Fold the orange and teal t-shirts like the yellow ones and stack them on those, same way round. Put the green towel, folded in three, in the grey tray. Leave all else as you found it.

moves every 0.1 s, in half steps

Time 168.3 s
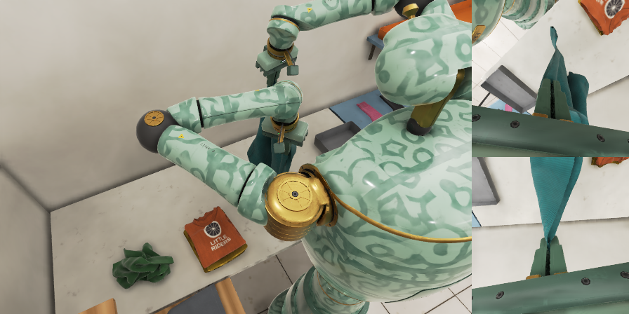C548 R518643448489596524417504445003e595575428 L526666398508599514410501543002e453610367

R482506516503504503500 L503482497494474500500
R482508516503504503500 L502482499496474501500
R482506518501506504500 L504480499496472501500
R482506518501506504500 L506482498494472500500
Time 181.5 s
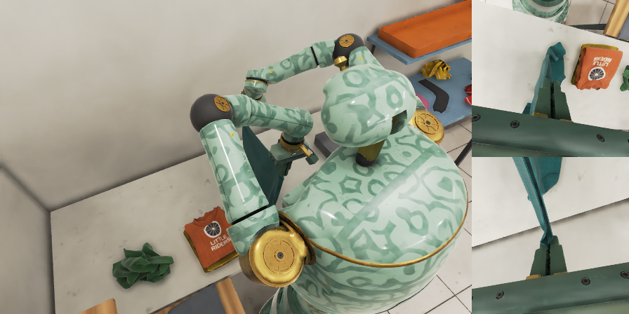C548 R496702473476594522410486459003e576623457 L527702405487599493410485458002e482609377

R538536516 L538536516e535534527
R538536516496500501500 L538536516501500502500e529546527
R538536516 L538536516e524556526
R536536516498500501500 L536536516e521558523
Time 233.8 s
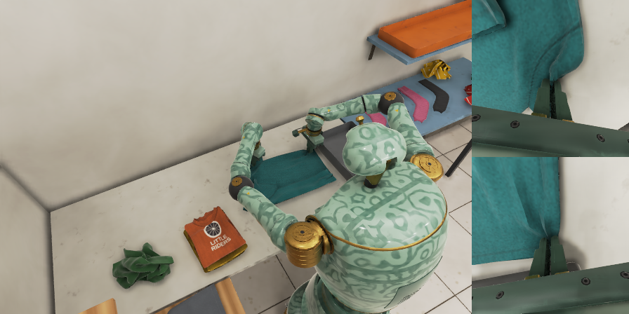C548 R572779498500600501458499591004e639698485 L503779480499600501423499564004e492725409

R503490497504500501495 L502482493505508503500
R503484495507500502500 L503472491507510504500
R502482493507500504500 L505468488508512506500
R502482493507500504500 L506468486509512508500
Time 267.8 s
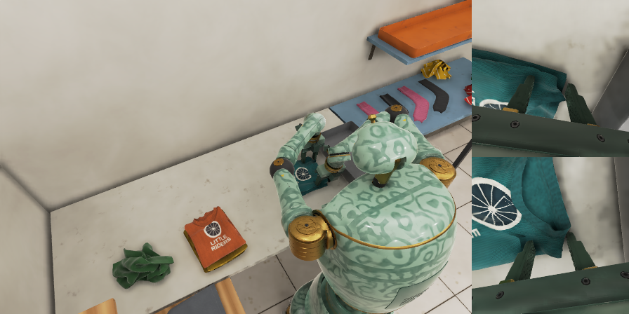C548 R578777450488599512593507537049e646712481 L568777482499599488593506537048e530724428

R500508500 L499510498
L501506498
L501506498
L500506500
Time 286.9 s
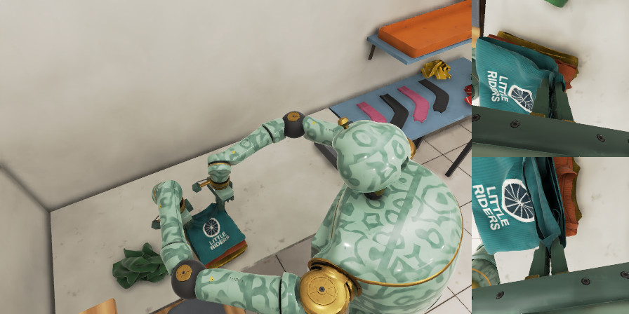C548 R470750403492599485442508581005e539680441 L442749385513599502442506581006e461689317

R493532512 L492532515
R495532512 L493532512501500502500
R495532510 L495532510
R496528507 L496526507
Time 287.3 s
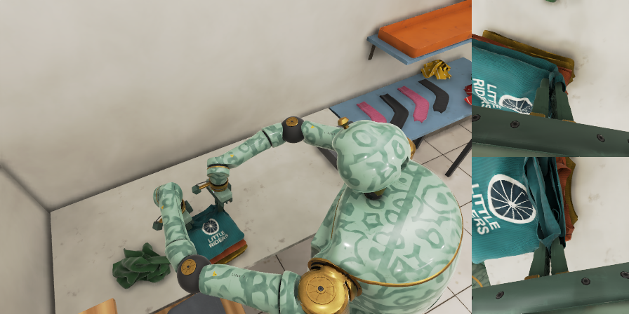C548 R468757406492599485442508581005e539685439 L440757388512599502442506581006e463693322

R497520505 L497520505
R499514502 L499514502
R499510502 L498510501
hold
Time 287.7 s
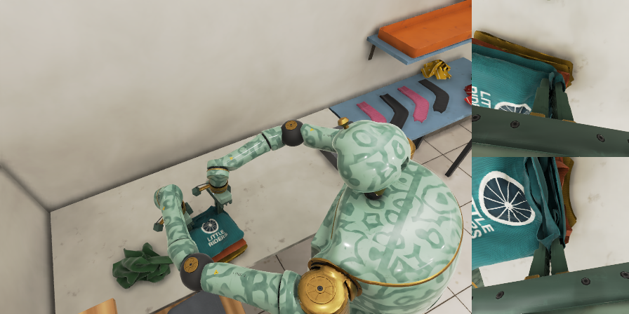C548 R468760407492599485442508581005e538687438 L439760389512599502442506581007e465695324

hold
hold
hold
hold
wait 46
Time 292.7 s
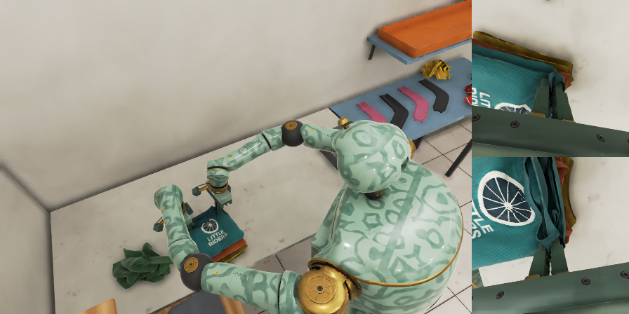C548 R468760407492599485442508581005e538687438 L439760389512599502442506581007e465695324

R500500500500500500508 L500500500500500500497
hold
R500500500500500500510 L501500502500500500505
R501498502500500500505
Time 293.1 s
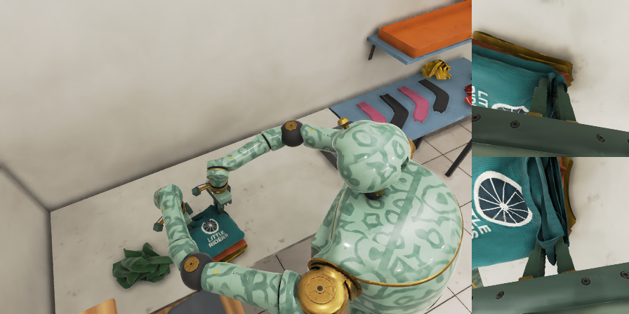C548 R468761407492599485442508581016e538687438 L439760389512599502442506581011e465695324

R499498504500500500508 L499498504500500500513
R497498505 L497498505
R495498506500500500511 L498496507500500500511
R496498507 L496496507
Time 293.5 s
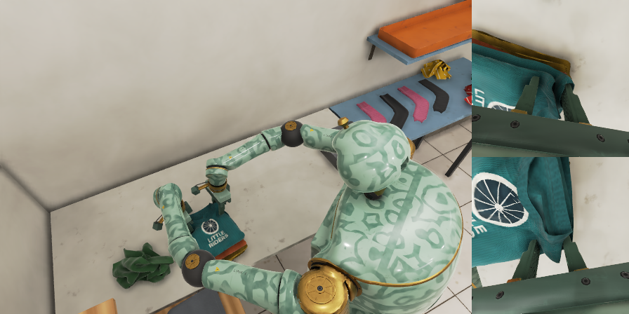C548 R467760408492599485442508581035e538687438 L439760390512599502442506581035e465695326

R496496507500500500511 L494496508500500500511
R495496510 L495498510
R495496510501500502507 L495496512501500502507
R495494510 L495494510
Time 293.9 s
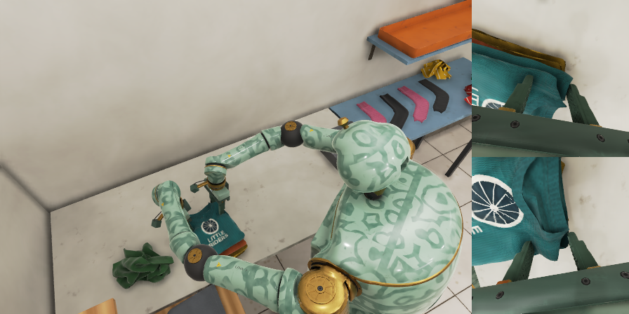C548 R466760410492599485442508581053e538687437 L437759393512599502442505581053e466694329

R495486510 L496488507
R494476508 L496478507
R495468506 L496466507
R499462504 L497460505
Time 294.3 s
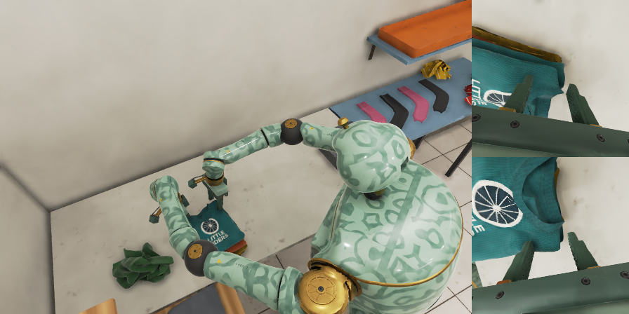C548 R464755412492599485442507581053e538685438 L436754394512599502442505581053e467692332

R501458502 L501458502
R500452500 L500452500
R501452498 L499452498
R502456499 L501458498
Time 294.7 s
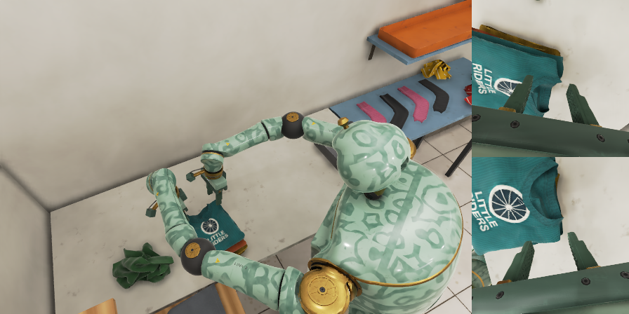C548 R464745412492599485442507581053e538679439 L436745394512599502442505581053e466687331

R500466500 L502466499
R502478499 L502476499
R501486498 L502486499
L502494499
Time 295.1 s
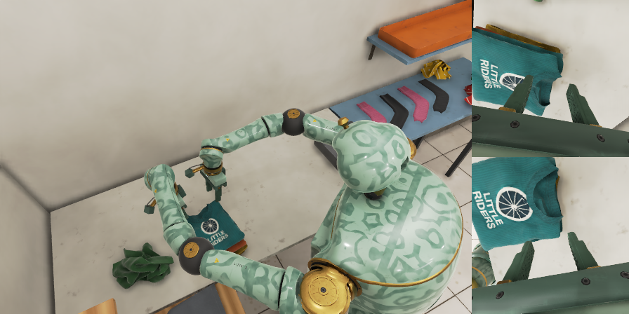C548 R464741412492599485442507581053e538676440 L436740394512599502442505581053e465685330

hold
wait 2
B502503501
B506508502
B510513502
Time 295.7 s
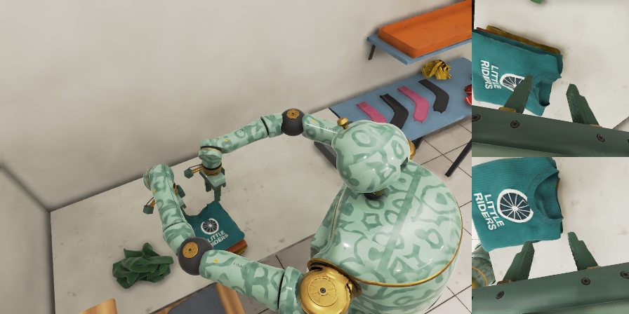C548 R463740411492599485442507581053e536676439 L435740394511599502441505581053e463685329

B514518503
B517522504
B518524505
R500498500 B519524505
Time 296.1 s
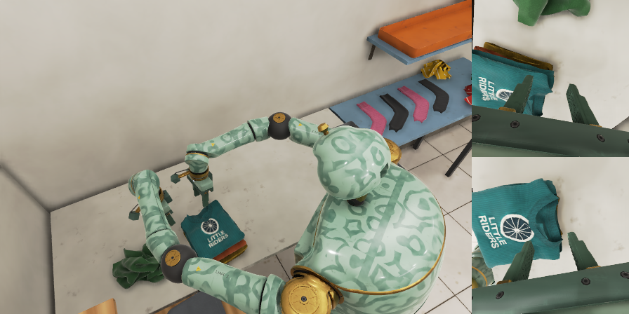C548 R451741406492599485441507580053e525676435 L423740388512599502440505580053e453685325

B518523505
B516521505
B513517504
B509511502
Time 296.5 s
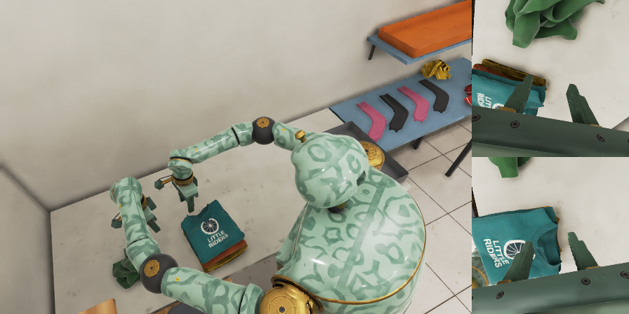C548 R439741401492599485440507580053e512676431 L411741382512599502439505579053e442685319

L504496501500500500500 B504505501
R504498501500500500500
hold
hold
